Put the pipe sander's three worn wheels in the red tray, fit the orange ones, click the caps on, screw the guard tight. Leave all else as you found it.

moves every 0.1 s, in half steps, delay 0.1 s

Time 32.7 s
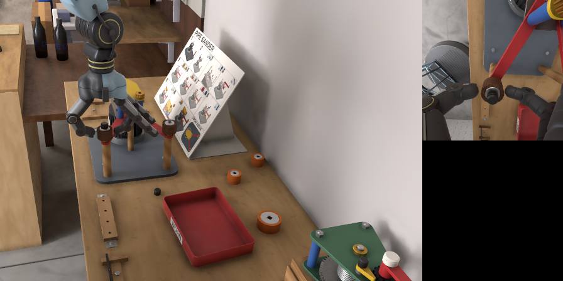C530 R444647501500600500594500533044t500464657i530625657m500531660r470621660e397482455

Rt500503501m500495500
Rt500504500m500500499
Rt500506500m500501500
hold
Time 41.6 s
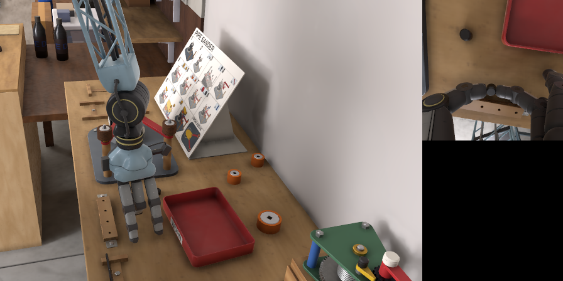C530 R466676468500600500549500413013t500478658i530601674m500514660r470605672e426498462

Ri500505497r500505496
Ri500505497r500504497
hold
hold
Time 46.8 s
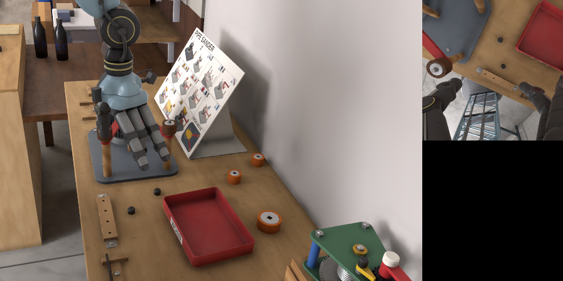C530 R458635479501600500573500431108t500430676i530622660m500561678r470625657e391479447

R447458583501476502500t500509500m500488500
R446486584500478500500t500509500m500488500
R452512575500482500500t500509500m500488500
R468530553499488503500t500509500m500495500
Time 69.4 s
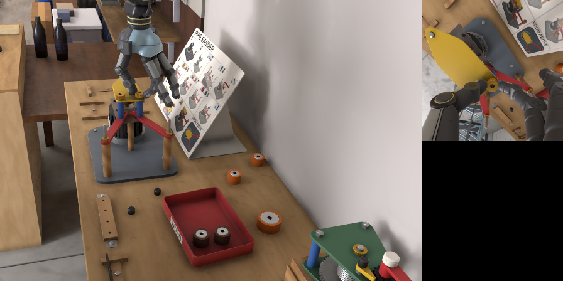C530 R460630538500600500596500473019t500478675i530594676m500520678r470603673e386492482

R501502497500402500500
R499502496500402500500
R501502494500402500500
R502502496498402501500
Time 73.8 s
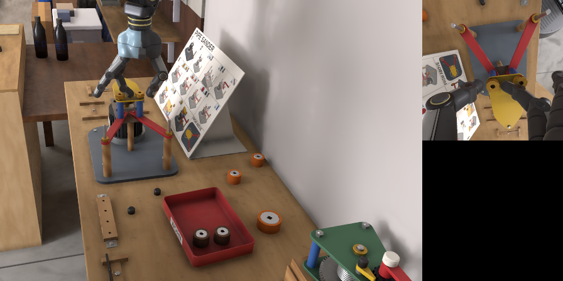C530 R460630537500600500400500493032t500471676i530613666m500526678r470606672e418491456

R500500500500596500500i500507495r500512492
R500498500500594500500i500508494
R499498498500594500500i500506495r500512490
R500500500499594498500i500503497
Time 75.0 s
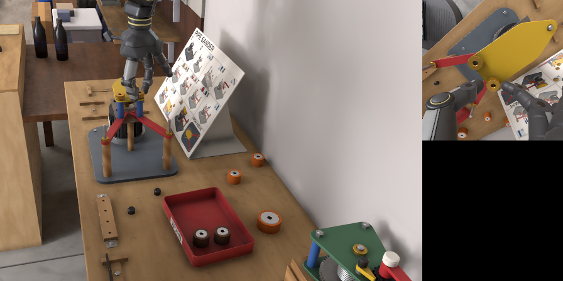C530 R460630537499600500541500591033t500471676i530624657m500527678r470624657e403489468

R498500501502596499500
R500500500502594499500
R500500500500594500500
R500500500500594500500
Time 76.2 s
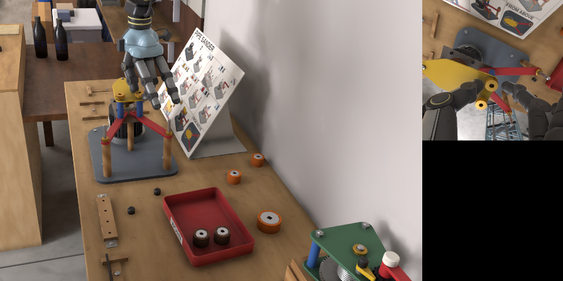C530 R460630537500600500559501419033t500471676i530624657m500527678r470624657e388491481

R500500500500598500500
R500500500500598500500
R500500500500598500500
R500500500500598500500
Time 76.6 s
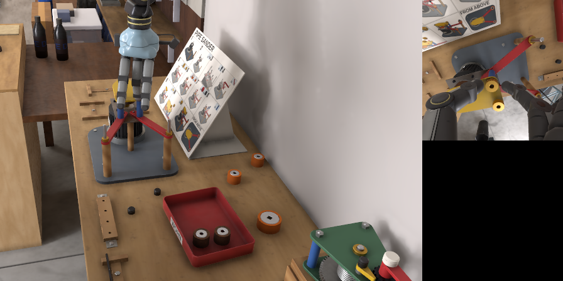C530 R460630537500600500492500400033t500471676i530624657m500527678r470624657e382493486

R501498502500598500500
R500498500500598500500
R500500500499588498500e461526538
R500500500499572498500e451536549
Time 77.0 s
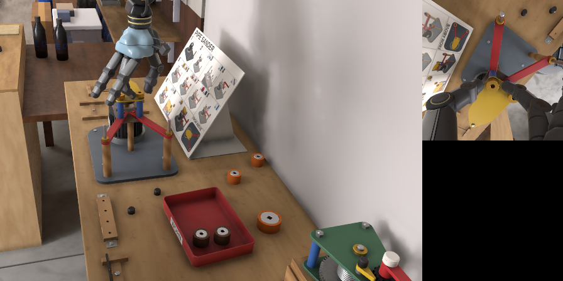C530 R460630537500600501429500430033t500471676i530624657m500527678r470624657e375497493

R498500501500546500500e459532544
R498500501500520500500
hold
hold
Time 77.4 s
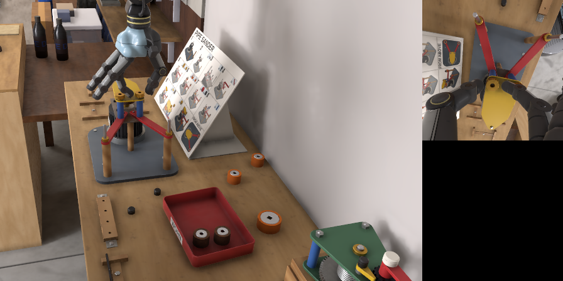C530 R460630537500600500412500453033t500471676i530624657m500527678r470624657e368502501

hold
hold
R502500499500496500500t500501500m500499500e498504504
R502502499500494500500t500504500m500496500e493506507
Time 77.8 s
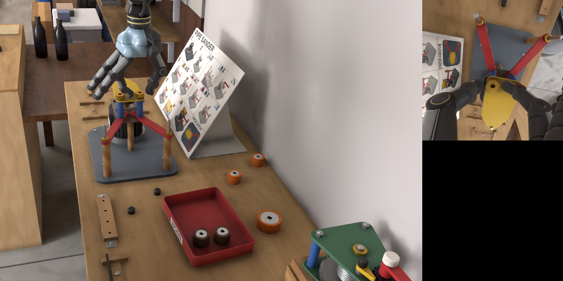C530 R460630537500600500412500452033t500471676i530624657m500527678r470624657e368502501

R500502500500494500500e494506506
Rt500504500m500496500
Rt500504500m500496500
R500500500500496500500t500504500m500496500
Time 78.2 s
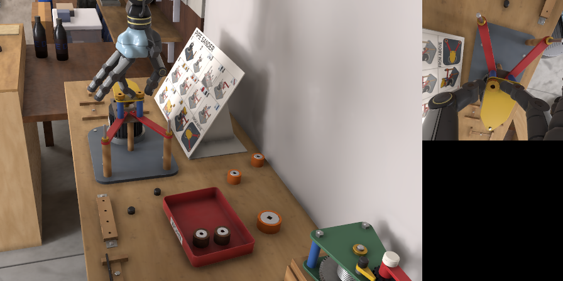C530 R460630537500600500414500449026t500475675i530624657m500524678r470624657e367504502

R500500500500478500500t500504500m500501500
R500500500500454500500t500503499i500499501m500494498
R500500500500426500500t500510496i500495505m500482493r500496503
R499500498500408500500t500517493i500493506m500471488r500493506
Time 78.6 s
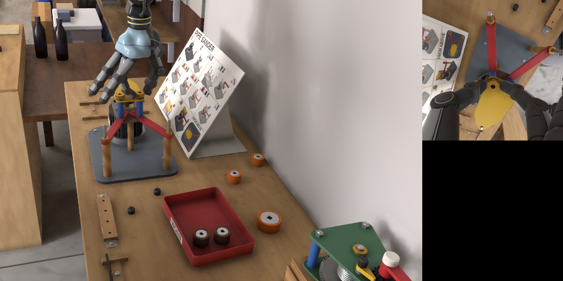C530 R460631537500600500427500431022t500477676i530624657m500522678r470624657e368502500

R499500498498400501500t500519492i500493506m500470486r500493506
R500500500498400501500t500520492i500492506m500470487r500492506
R500500500498402501500i500492506m500471487r500492506
R499500498501402502500i500492506r500492506
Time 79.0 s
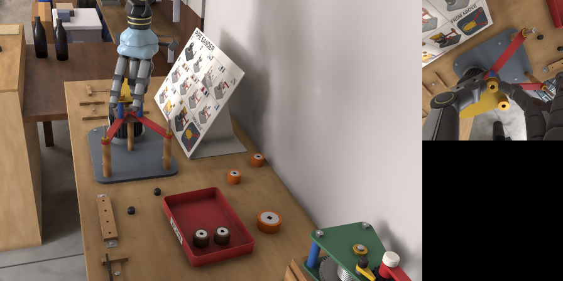C530 R461631537500600500490500400019t500478675i530616665m500520677r470615665e375497493

R499500498501402502500i500492505r500492505
R498500497500402500500i500492505r500492505
R498500497500402500500
R498500497498402501500i500493504r500493504
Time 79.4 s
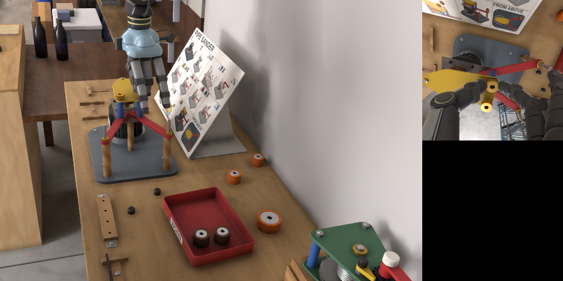C530 R460630538500600501557500418019t500478675i530606671m500520677r470606671e382493486

R499500496498402501500
R499502496498402501500
R499502496500402500500i500497501r500497501
R499502496500402500500
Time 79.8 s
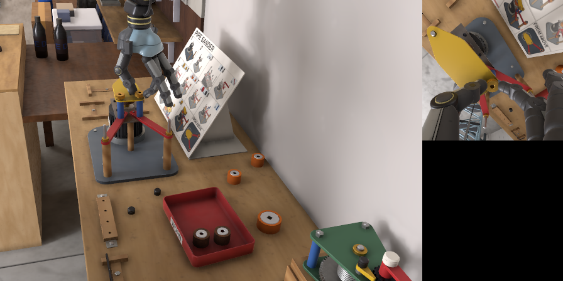C530 R460630538500600500597500476019t500478675i530600674m500520677r470600674e388491480

R501502494498402501500i500497501r500497501
R501502494498402501500i500496502r500496501e522496483
R501502494498404501500
R501502494500404500500
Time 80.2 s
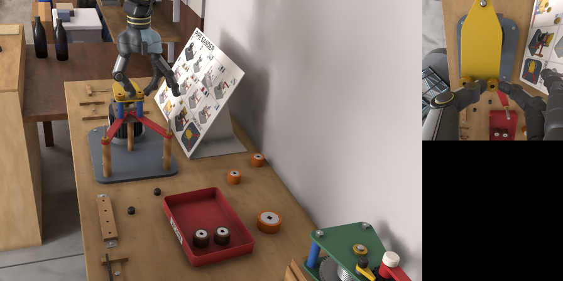C530 R460630538500600500589500545019t500478675i530596676m500520677r470596676e393490476

R504502495500406500500
R504502495500406500500
R504502495498406501500
R505502497498406501500
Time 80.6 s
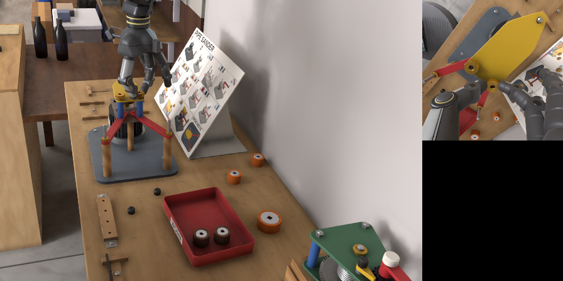C530 R460630537500600500541500591019t500478675i530595677m500520677r470594676e398489471

R505502497500406500500
R505502497500406500500
R505502497500406500500
R504502499500406500500
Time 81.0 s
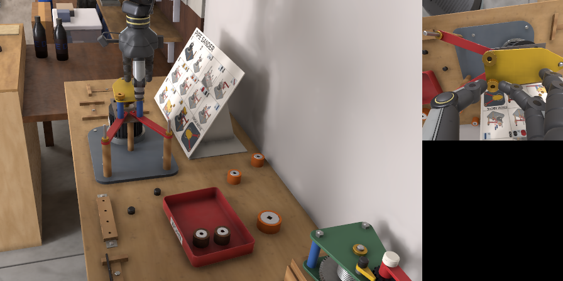C530 R460630537500600500474500597019t500478675i530595677m500520677r470594676e403489467

R504502499500406500500
R504504499500408500500
R504504499500408500500
R503502501500406500500
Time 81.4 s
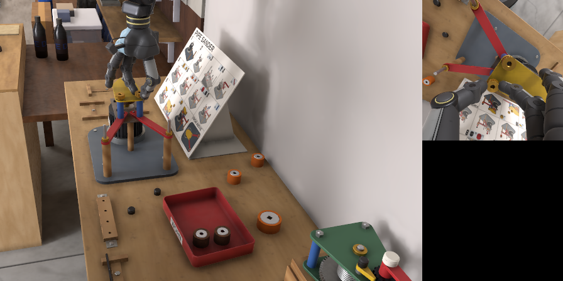C530 R460630537500600500419500559019t500478675i530595677m500520677r470594676e407489463

R504504502498406501500
R504504502498406501500e523506487
R501504502501404502500
R501504502501402502500
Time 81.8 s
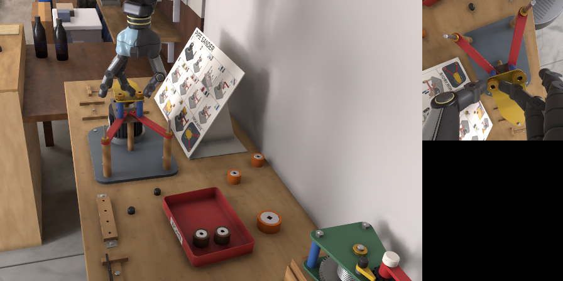C530 R460630537500600500400500495019t500478675i530595677m500520677r470594676e412490460

R501504502500402500500
R499504503500402500500
R498504501500410500500
R498504501499426503500e546514472
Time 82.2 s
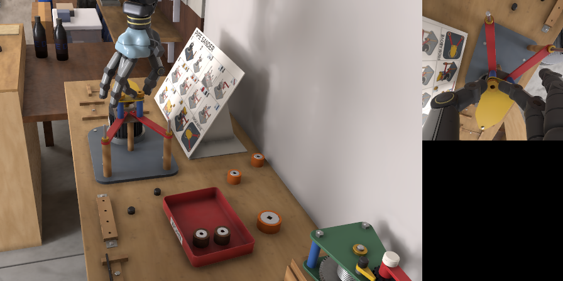C530 R461630537501600500427501431019t500478675i530595677m500520677r470594676e417491455

R498504501499450503500e546516472
R498504501501478502500
R496504501500494500500
hold
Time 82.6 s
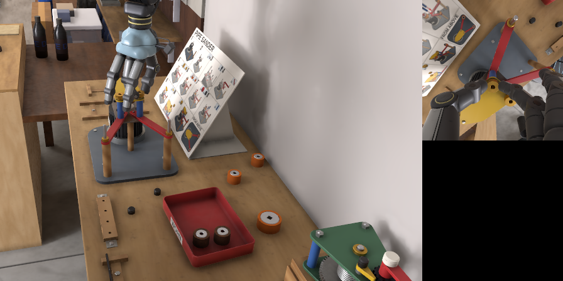C530 R461630537500600501451501413019t500478675i530595677m500520677r470594676e424493451

hold
R497504499500498500500t500510497m500485495e511504495
R497504499500496500500t500499500m500499500e516506492
R497504499501496502500m500501500
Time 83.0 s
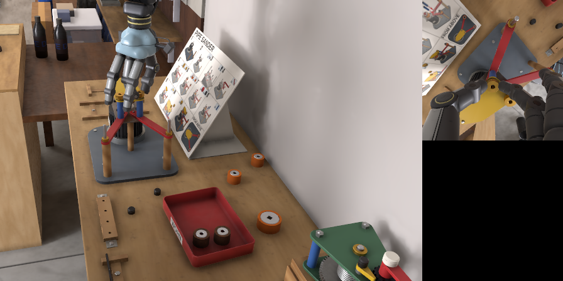C530 R461630537501600500453501412020t500478675i530595677m500521678r470594676e425493450

hold
Rt500500499
R498502501498506501500t500499500i500502499m500501500r500502499
R500502500498524501500t500496500m500504500
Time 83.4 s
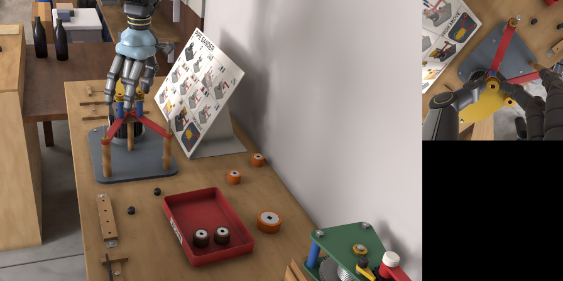C530 R460630537500600501454501411024t500476675i530595677m500523678r470594676e426493449

R500502500500548500500t500496500
R500500500500572500500
R499498498500590500500i500513493r500512494
R500498500499598498500i500518489r500519489
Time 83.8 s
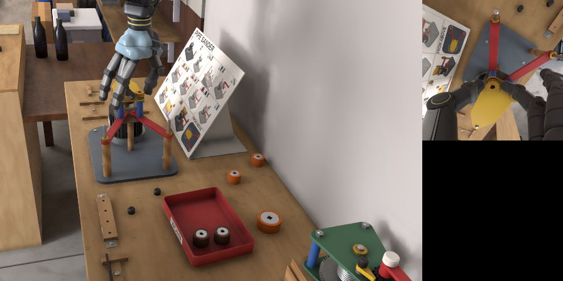C530 R460630537499600500424500436031t500472675i530596676m500526678r470596675e424493451

R500498500499600498500i500522486
R500500500500598500500i500516489r500517489
R500500500500596500500i500510492
R502500499500596500500i500505496r500508494
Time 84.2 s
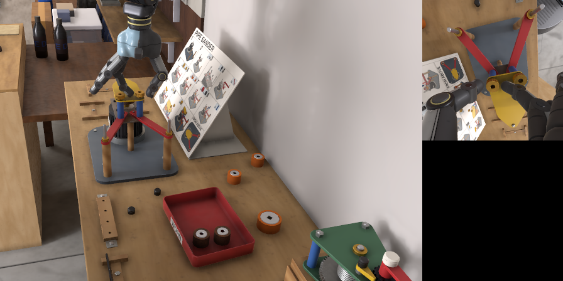C530 R460630537500600500400500502032t500471675i530620661m500526678r470619662e417491456

R500498500499596498500i500503497r500503497
R500500500499596498500
R500500500500594500500r500502498
R500500500500594500500i500504496r500504496
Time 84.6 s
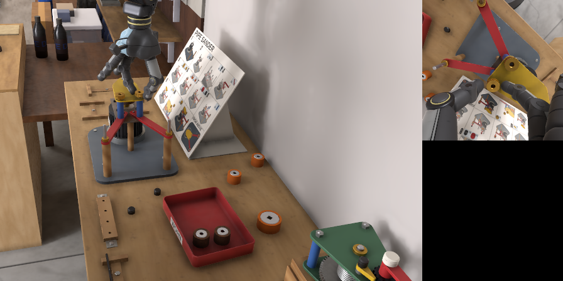C530 R460630537500600500424500565032t500471675i530621660m500526678r470621660e412490460

R499498498500594500500m500501500
R500498500500594500500
R500498500500594500500i500503497
R500500500500596500500
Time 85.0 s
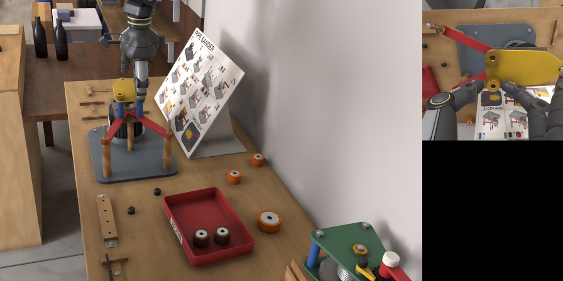C530 R460630537500600500483500598032t500471675i530621660m500527678r470621660e407489464

R500500500499596498500
R500500500499594498500i500503497
R500500500500594500500
R499500498502594499500
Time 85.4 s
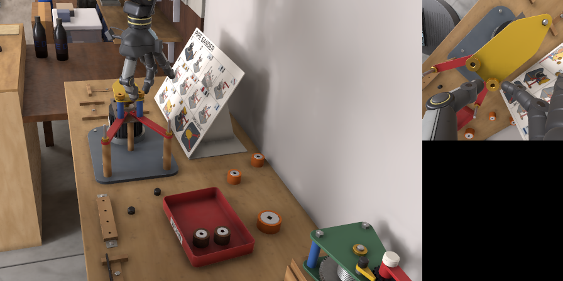C530 R460630537500600500549500587033t500471675i530620661m500527678r470621660e402489468

R499498498502594499500i500503497
R498498501500594500500
R500500500500596500500i500503497
R500500500500596500500i500503497
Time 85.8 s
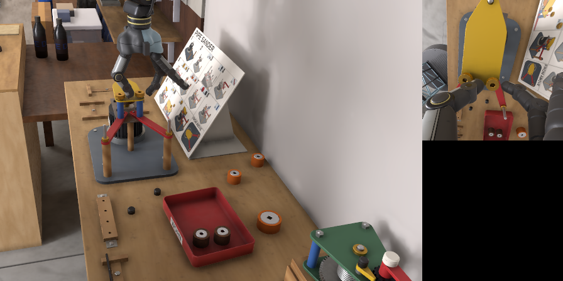C530 R460630537500600500593500536033t500471675i530618662m500527678r470621660e398489472

R500500500500594500500i500506494
R500500500499594498500
R500500500499594498500
R498500501500594500500
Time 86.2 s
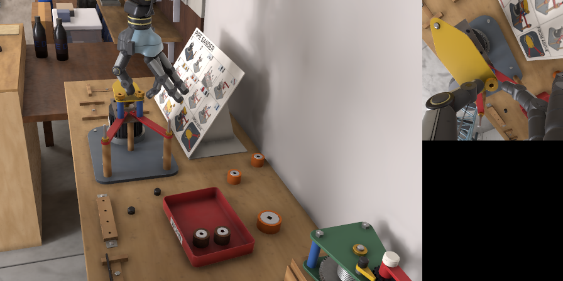C530 R460630537500600500595500468033t500471675i530618663m500527678r470621660e393490476

R500500500500596500500
R503500501500598500500
R500498500501598497500
R500498500501598497500
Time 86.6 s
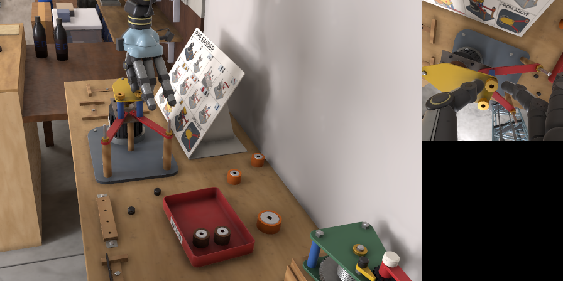C530 R461630537500600500552501415033t500471675i530619662m500527678r470621660e388491481

R500500500500598500500
R500500500500600500500
R500500500500600500500
R498500501500598500500
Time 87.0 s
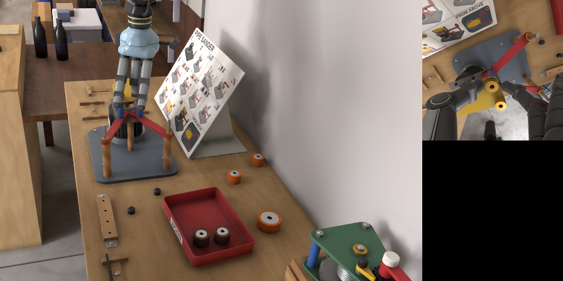C530 R460630537500600500483500402033t500471675i530619662m500527678r470621660e381493486

R500500500500598500500
R500500500500594500500
R500500500499580498500e455530544
R500500500499560498500e449538553
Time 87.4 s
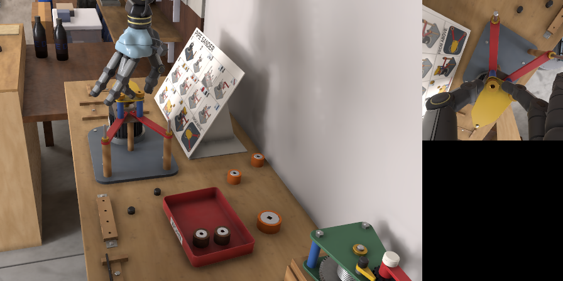C530 R460630537500600501424500435033t500471675i530619662m500527678r470621660e375497493

R498500501500532500500
hold
R503500498500500500500
hold
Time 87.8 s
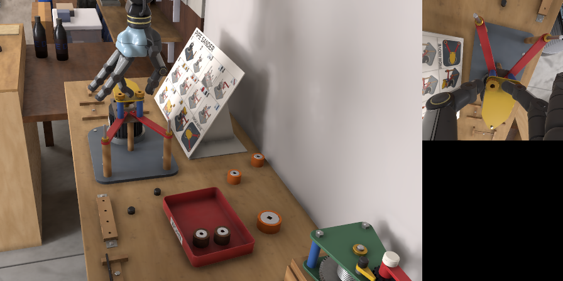C530 R460630537500600500412500452033t500471675i530619662m500527678r470621660e368502499

Rt500501500m500499500r500503497
R501500497500496500500t500504500m500496500e493506507
R501500497500494500500e491508511
R498502501500494500500t500504500m500496500e493506507
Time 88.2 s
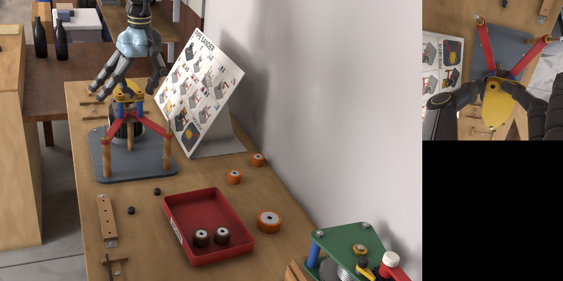C530 R460630537500600500413500451029t500473675i530619662m500525678r470621661e368502500

Rt500504500m500496500
Rm500496500
R500500500500496500500t500499500m500499500
R500500500500476500500t500507498i500504497m500488496r500502498
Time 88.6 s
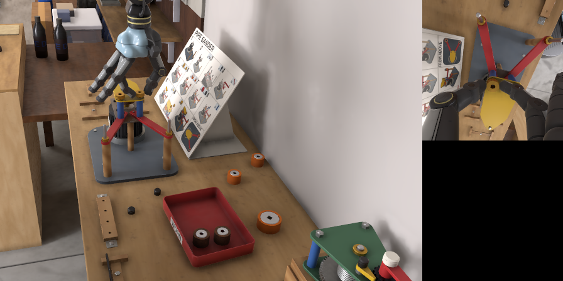C530 R460630537500600500414500449023t500476676i530619662m500523678r470620661e367503501

R502500499500450500500t500515494i500501500m500476490r500499501
R502500499500424500500t500520492i500496503m500470486r500495504
R502500499500406500500i500492506r500493505
R500498500500400500500t500520492i500492506m500470486r500492506
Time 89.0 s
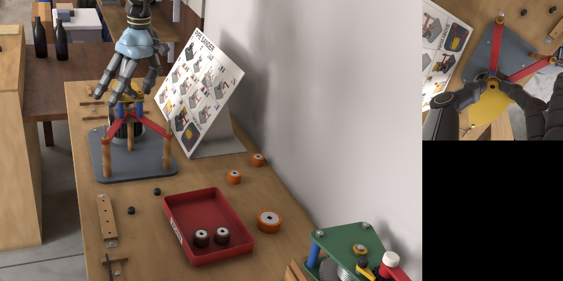C530 R460630537500600500442500419020t500477675i530617664m500520677r470617664e371500497

R500500500498400501500i500495503r500492505
R499500498498402501500r500492505
R499500498500402500500m500471487
R499500498500402500500i500503498r500493504
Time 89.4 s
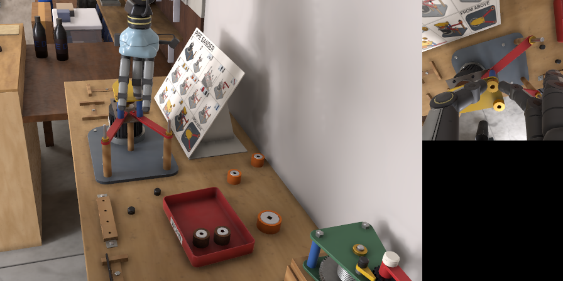C530 R460630537500600500510500400019t500478675i530604673m500520677r470607670e378496490

R501500497498402501500
R501500497498402501500r500494503
R501500497501402502500
R499500496501402502500r500496502
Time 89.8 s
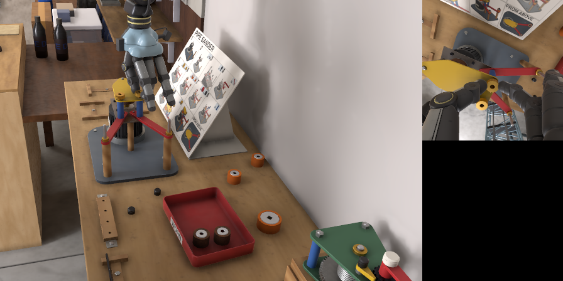C530 R460630538500600500572500431019t500477675i530604673m500520677r470600674e384493484

R501500497498402501500
R501500497498402501500i500503498r500497501
R501502497500402500500
R502502496500402500500
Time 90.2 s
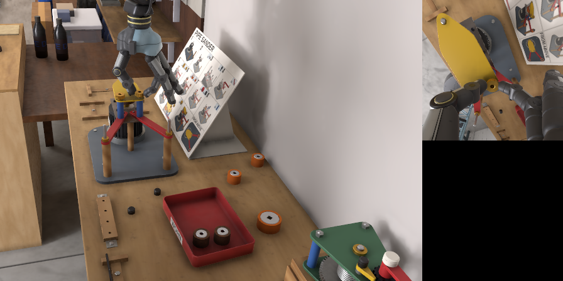C530 R460630538500600500600500495019t500478675i530605673m500520677r470597676e390491479

R502502496500402500500r500498501
R502502496498404501500
R502502496498406501500e521498484
R502502496500406500500
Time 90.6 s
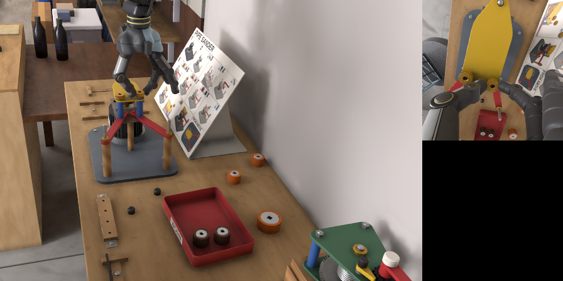C530 R460630537500600500579500561019t500478675i530605673m500520677r470595676e395489474

R502502496500406500500
R502502496500406500500
R503502498498406501500
R503502498498406501500
